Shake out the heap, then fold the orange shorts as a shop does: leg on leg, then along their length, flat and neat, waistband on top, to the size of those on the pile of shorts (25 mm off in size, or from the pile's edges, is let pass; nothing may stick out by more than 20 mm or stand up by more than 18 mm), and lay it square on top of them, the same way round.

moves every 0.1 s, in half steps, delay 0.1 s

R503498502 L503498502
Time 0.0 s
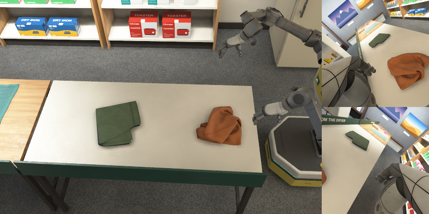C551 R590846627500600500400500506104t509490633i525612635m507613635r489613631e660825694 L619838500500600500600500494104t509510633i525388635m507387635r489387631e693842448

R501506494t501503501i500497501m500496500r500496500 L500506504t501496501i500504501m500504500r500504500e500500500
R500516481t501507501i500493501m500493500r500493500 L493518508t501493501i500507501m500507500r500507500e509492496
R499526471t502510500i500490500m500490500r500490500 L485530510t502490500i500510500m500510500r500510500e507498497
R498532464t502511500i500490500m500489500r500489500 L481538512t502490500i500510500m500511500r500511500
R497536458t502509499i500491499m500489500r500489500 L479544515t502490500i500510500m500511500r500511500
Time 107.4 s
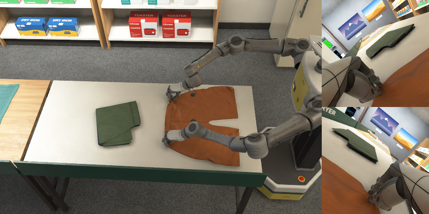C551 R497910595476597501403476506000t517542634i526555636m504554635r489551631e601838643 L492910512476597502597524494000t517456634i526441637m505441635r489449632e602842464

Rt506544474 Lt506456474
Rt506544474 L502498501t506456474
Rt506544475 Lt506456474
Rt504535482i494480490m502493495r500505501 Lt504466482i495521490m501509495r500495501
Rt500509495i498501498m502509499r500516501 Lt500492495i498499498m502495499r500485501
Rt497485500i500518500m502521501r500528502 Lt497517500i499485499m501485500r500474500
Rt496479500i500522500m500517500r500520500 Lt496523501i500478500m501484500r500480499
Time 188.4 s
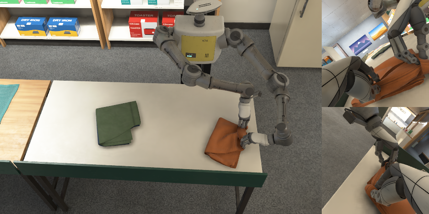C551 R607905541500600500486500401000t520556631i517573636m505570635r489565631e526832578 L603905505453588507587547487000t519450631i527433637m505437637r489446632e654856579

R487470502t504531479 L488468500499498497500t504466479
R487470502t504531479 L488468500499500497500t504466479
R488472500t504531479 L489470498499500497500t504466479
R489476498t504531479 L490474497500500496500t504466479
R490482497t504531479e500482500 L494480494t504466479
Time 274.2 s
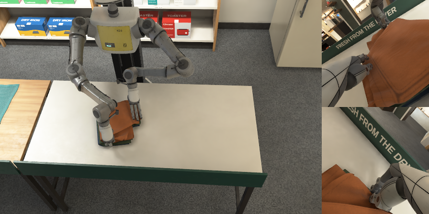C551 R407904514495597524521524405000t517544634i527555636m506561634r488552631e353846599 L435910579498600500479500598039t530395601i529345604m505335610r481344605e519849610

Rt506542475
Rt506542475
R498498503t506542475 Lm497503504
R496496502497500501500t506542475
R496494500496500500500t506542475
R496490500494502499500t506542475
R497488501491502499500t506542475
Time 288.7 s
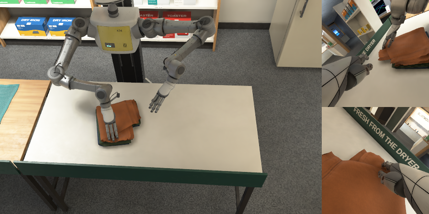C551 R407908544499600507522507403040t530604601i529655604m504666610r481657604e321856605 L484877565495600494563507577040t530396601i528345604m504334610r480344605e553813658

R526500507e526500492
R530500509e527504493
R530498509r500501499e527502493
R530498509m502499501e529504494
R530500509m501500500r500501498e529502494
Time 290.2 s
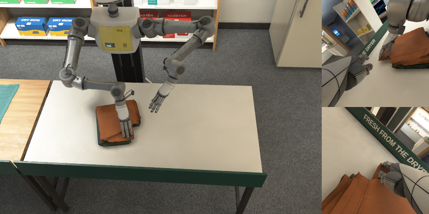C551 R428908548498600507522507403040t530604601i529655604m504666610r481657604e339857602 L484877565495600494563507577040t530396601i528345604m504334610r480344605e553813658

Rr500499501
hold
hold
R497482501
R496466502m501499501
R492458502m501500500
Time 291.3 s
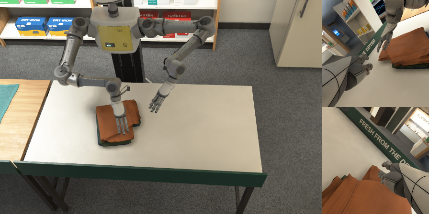C551 R421898547499600506522506403040t530604601i529655604m505666610r481656605e333851601 L484877565495600494563508577040t530396601i528345604m504334610r480344605e553812658

R422488497
R427494498
R433498499
R436500498e454492514
R442504500
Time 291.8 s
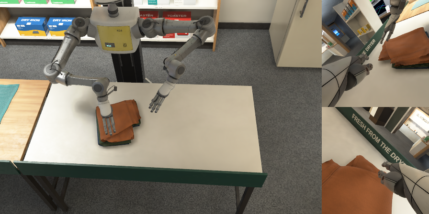C551 R402896546499600506522506403040t530604601i529655604m505666610r481656605e316851605 L484877565495600494563508577040t530396601i528345604m504334610r480344605e553812658

R445506497
R452508499
R461508499
R478504501
R492502502
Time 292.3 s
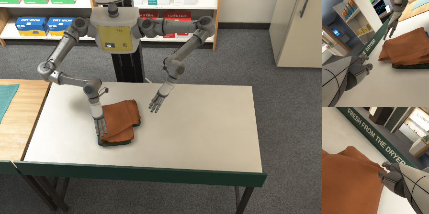C551 R390898545499600507522507403040t530604601i529655604m505666610r481656605e306850609 L484877565495600494563508577040t530396601i528345604m504334610r480344605e553813658

hold
hold
R499506502497500501500
R500514500493500500500
R501524498491500499500
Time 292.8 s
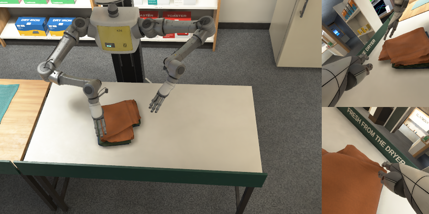C551 R390900545499600505522505403040t530604601i529655604m505666610r481656605e305852610 L484877565495600494563507577040t530396601i528345604m504334610r480344605e553813658

R501528498489500498500
R499530497488502497500
R498528499488502497500
R500526500490500497500
R500522500492500498500
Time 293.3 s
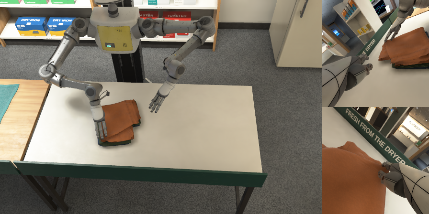C551 R390907543501600495521495402040t530604601i529655604m505666610r481656605e304860612 L484877565495600494563507577040t530396601i528345604m504334610r480344605e553813658

R500512500496500500500
hold
R499498502
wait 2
R499500502
R499504502
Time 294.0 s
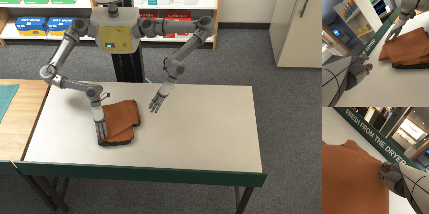C551 R390909543501600493521493403040t530604601i529655604m505666610r481656605e304862613 L484877565495600494563507577040t530396601i528345604m504334610r480344605e553813658

R498506503
R498506503
R499506502
R499506502
R499508502
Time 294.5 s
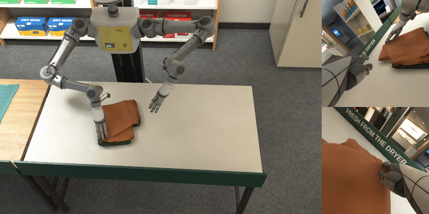C551 R390911543501600493521493403040t530604601i529655604m505666610r481656605e305863613 L484877565495600494563507577040t530396601i528345604m504334610r480344605e553813658

R498508503
R498508503i500499501
R497506501m499499500
R497506501t500499502
Rm499498501
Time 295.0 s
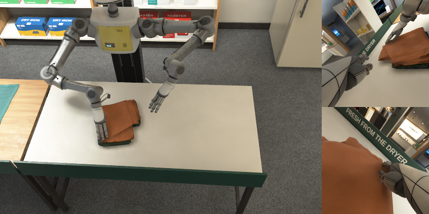C551 R390912543501600492521492403040t531605599i529656604m505667609r481656605e305864614 L484877565495600494563508577040t530396601i528345604m504334610r480344605e553813658

Ri500499502
Rt499497503
Ri500498502m500498502
Rt499497504
R499496502500500500500t499497504
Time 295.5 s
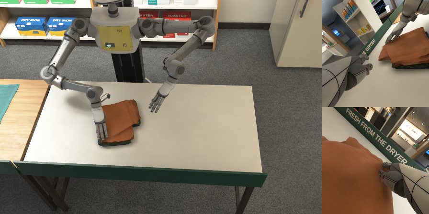C551 R390912543501600492521492403039t531606599i529655604m504666609r481656605e304864614 L484877565495600494563508577040t530396601i528345604m504334610r480344605e553813658

R499484502503500499500t499497504m500499502
R499470502506500501500m500499502
R499458502m500500501
R498456503t500500501i500501500m500501500 L498498503
R497468510t500501498i500501499m500501499
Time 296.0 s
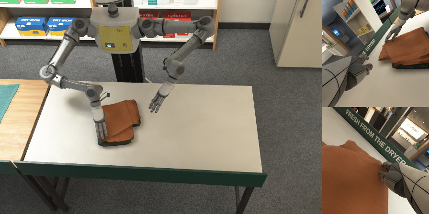C551 R390906543501600494521494403041t530603603i529654605m504665611r481656605e304860612 L484877565495600494563507577040t530396601i528345604m504334610r480344605e553813658

R493482515t501502498
R491492530t500501499i500501498
R489494545i500502497
R485494559t500500499m500499500e472498516
R485494563m500503496
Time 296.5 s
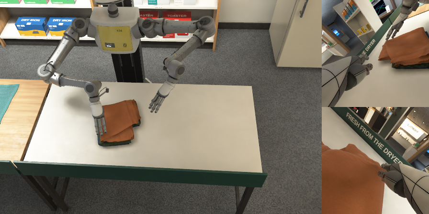C551 R389903550501600494521494403038t530604602i528653607m504662615r481656605e299859615 L484878565495600494563507577040t530396601i528345604m504334610r480344605e553813658

R486498562
R488500554
R492500533i501503497
Rt500501500
Ri501503496
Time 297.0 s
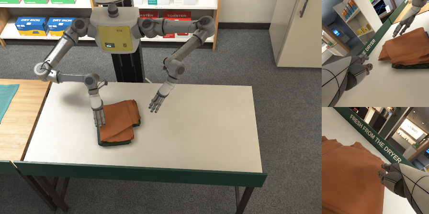C551 R386902562501600493521493403037t530604601i528653607m504662615r481656605e295860618 L484877565495600494563508577040t530396601i528345604m504334610r480344605e553813658

Ri500502497
R496498502501498498500i500500499
R487498506501494498500i500499501
R476498509500488500500
R468498511500484500500
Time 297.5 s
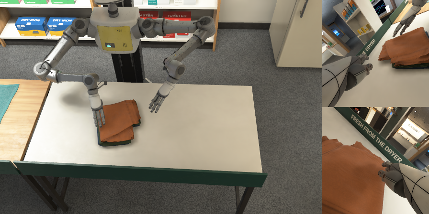C551 R385902562501600494523494403037t531605601i529655604m504662615r481656605e293860619 L484878565495600494563507577040t530396601i528345604m504334610r480344605e553813658

R463498510500482500500
R462498512500478500500
R461500514500476500500
R463500515501476498500e459476533
R465500516499476497500e461474533
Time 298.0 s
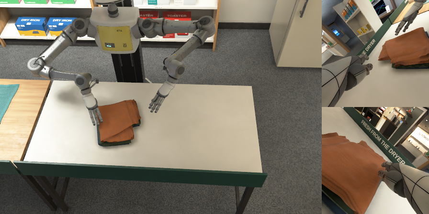C551 R376902565502600494540494409037t531605601i529655605m504662615r481656605e283856627 L484878565495600494563508577040t530396601i528345604m504334610r480344605e553813658

R469498516498476499500
R472500518500474500500
R478500517501474498500
R482502515501478498500
R486506515501482498500
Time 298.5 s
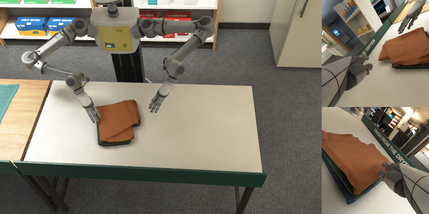C551 R369903569504600495560493420037t531605601i529655605m504662615r481656605e273850634 L484877565495600494563508577040t530396601i528345604m504334610r480344605e553813658

R489514514500488500500
R493530515500494500500
R495538511
R498528508
Rm500504495
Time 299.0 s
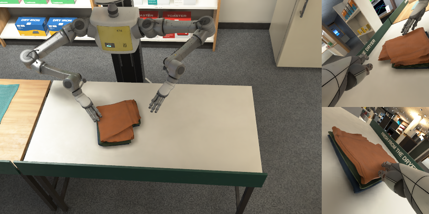C551 R367909572505600495568493427037t531605601i529655605m504662614r481656605e271852638 L484877565495600494563507577040t530396601i528345604m504334610r480344605e553813658

Rm501504495
Rm501500498
Rt500499501m501501498
Rm501501497
Rm501501496
R501502503m501505490
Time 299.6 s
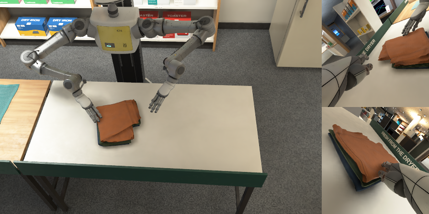C551 R367910572505600495567493426038t530605601i529655605m504663614r481656605e271852638 L484877565495600494563507577040t530396601i528345604m504334610r480344605e553813658

Rm501504491
Rm501505492
Rm500500502
hold
hold
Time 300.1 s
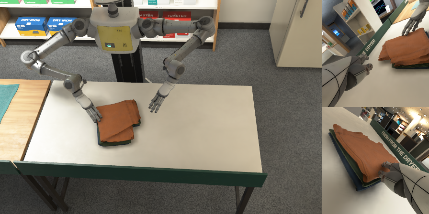C551 R367910572505600495568493427041t530605601i529655605m505668606r481656605e271852638 L484877565495600494563507577040t530396601i528345604m504334610r480344605e553813658

Rm500498504
R499500502
R499502502
R499504502
hold
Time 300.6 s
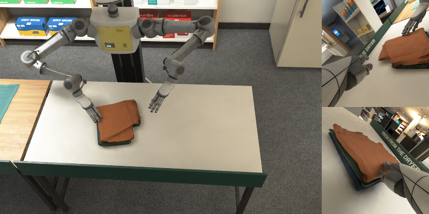C551 R367911572505600495568493427040t530605601i529655605m505667609r481656605e271853638 L484877565495600494563507577040t530396601i528345604m504334610r480344605e553813658

R499502502
R499502502m500498501
R499504502
Rm499498502
R499504502
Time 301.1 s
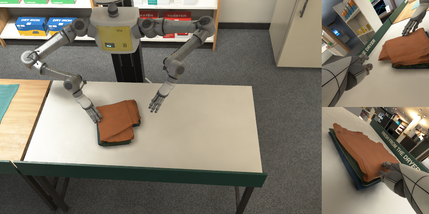C551 R367911572505600495568493427039t531605601i529655605m505666608r481656605e271853638 L484877565495600494563507577040t530396601i528345604m504334610r480344605e553813658

hold
hold
R499496502500500500500m499498503
R500484504502500501500m499497503
R499472506
R499464506502500504500m500498502
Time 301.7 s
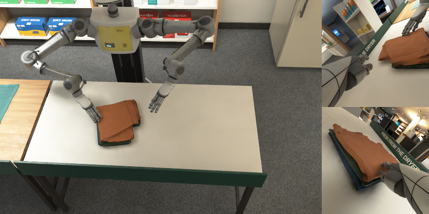C551 R367910572506600495568492427039t530605601i529655605m504666610r481656605e271853639 L484878565495600494563507577040t530396601i528345604m504334610r480344605e553813658

R499466506m501501499
R496476507500492500500m501502498
R492490509500486500500
R488496509500482500500
R483498508500480500500
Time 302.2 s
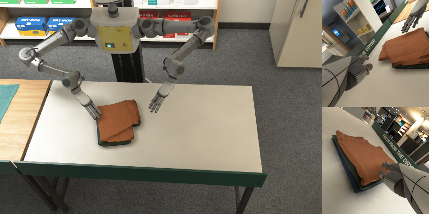C551 R366904574504600496572494431039t530604601i529655605m505665610r481656605e269845639 L484877565495600494563507577040t530396601i528345604m504334610r480344605e553813658

R480498509500480500500
R478496510500480500500
R475496510500478500500
R472498511500478500500
R472498511500478500500
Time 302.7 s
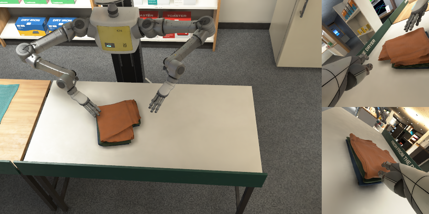C551 R360904576505600496584494447040t530604601i529655605m505665610r481656605e266838643 L484877565495600494563507577040t530396601i528345604m504334610r480344605e553813658

R474498512501480498500
R478498510500480500500
R479498511502480501500
R484498511502480501500
R487498511500482500500
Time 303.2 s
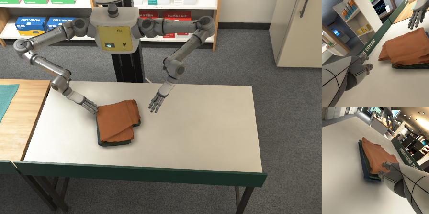C551 R354904578506600498593494463040t530604601i529655605m505665610r481656605e265833645 L484877565495600494563507577040t530396601i528345604m504334610r480344605e553813658

R491508511500488500500e501496498
R494520510
R497530510
R498534508
R499522506
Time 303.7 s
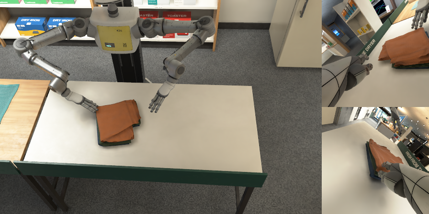C551 R352908580506600498595494470040t530604601i529655605m505665610r481656605e265834645 L484877565495600494563507577040t530396601i528345604m504334610r480344605e553813658

hold
hold
hold
Rm500499502
R499502502
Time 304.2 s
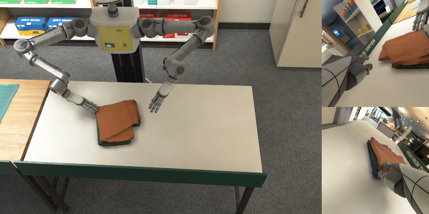C551 R352910581506600498595493470040t530604601i529655605m504666609r481656605e265835645 L484877565495600494563507577040t530396601i528345604m504334610r480344605e553813658

R499504502
Rm501498502
R501502503
R501502503m501497503
R499504502
hold
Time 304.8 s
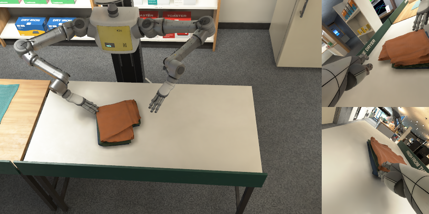C551 R352911581507600498595493470040t530604601i529655605m504667609r481656605e264835645 L484877565495600494563507577040t530396601i528345604m504334610r480344605e553813658

Rm502497503
R501502503m502497504
R501504503i499500500
Rm502496504
hold
Rm502496505
